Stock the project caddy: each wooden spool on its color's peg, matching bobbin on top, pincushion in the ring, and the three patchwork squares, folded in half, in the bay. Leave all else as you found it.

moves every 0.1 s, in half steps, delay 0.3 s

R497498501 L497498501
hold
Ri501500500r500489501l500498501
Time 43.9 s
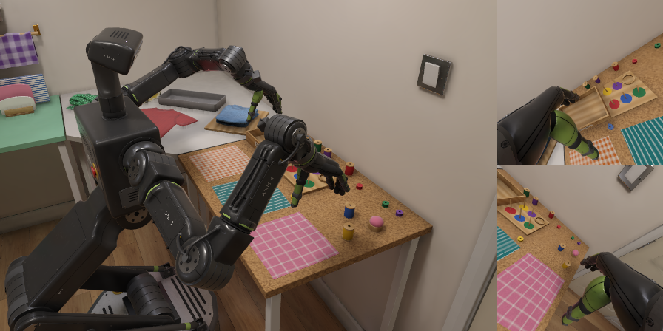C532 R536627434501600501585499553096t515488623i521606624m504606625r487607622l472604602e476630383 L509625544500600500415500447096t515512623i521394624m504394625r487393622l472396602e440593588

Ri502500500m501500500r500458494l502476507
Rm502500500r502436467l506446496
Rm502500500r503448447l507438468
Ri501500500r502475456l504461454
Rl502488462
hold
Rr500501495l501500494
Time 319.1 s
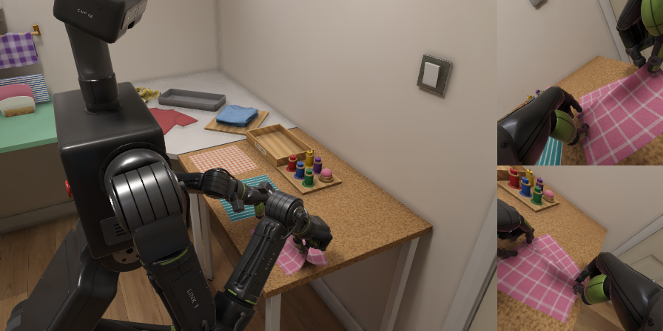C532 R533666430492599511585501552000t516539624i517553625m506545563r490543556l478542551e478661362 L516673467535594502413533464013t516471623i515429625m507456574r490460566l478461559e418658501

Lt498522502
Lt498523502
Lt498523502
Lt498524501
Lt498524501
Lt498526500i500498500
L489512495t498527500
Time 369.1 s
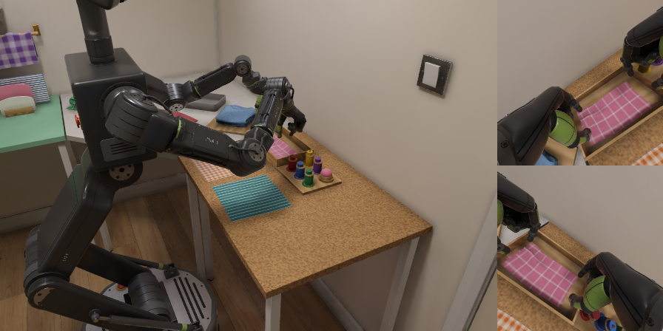C532 R529650558481598508584512553020t515522624i515571625m506543574r490540565l479539559e495628471 L512650593494598480407488466020t515478624i515429625m506457574r490460565l479460559e422632598

R458496422501506494500t501509498i501491498m500500499r500500499l500500499 L459494425504496495500t501500500i500499500m500499500r499500500l500501500
R462502418500506496500t500496501i499505501m500500501r500500501l500500501 L462500422503498497500t499505501i499493501r500500501
R469506416501504498500 L470506421503500497500t499509502
R476514415501502498500 L478514420502500496500m500500501
R480518412501504498500 L484518418502502496500t500501500
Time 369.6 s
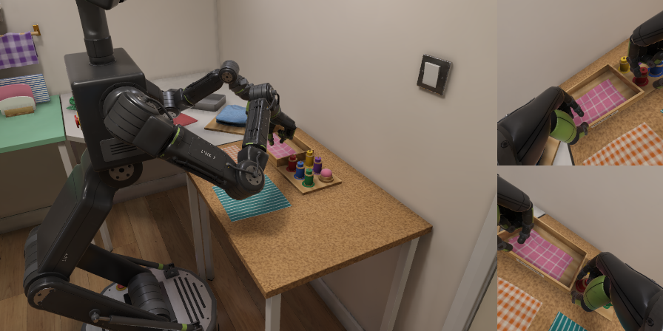C532 R519649540487599510587507548011t516528623i516565624m506543573r490540565l479539559e492637454 L502650576499599484408493462007t516469623i516437624m507456573r490460565l479461559e417640594

R482520413502504496500 L485520417501504498500
R482520413500502496500e472500405 L485518417502504496500e508518468
R482522413499502497500e470492401 L484520418502504496500
R481522415501504498500 L486520419502504496500
R481524419501504498500 L485522421502504496500e507514464
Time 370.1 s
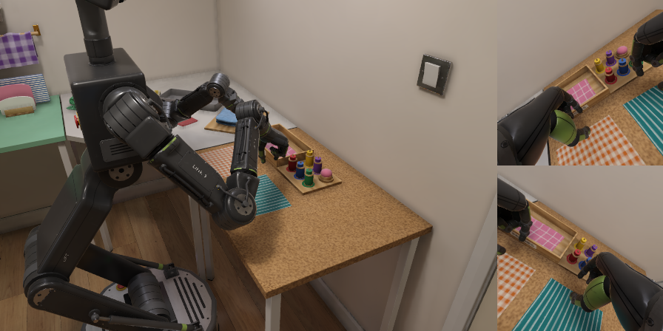C532 R513654516491599512589503546018t515524624i515570625m507543574r490540566l478539560e485640429 L497654554502599485407496464018t515476624i515430625m506456574r490460566l478461560e418646585

R480526421502502496500 L483526425e511506481
R482532433 L484532434501502498500e505506483
R483536444 L482536446501502498500e495512476
R486534459 L482536457e488516477
R485532469 L484534467
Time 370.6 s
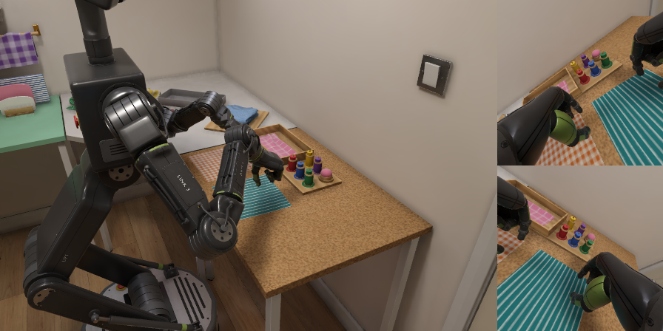C532 R509661494494599513590500543018t515524624i515570625m507543574r490540566l478539560e473635403 L493661532504599487406500466018t515476624i515430625m507456574r490460566l478461560e420649578

R488526477 L488526477
R493518486 L492518483
R497508492 L495508491
hold
hold
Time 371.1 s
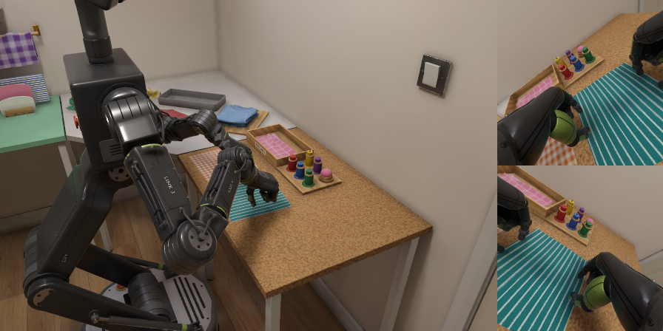C532 R505670484494599513590500543018t515524624i515570625m507543574r490540566l478539560e467630393 L490670522505599487406500467018t515476624i515430625m507456574r490460566l478461560e417652573

hold
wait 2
R498500504501502498500 L498500504
R498500505
hold
hold
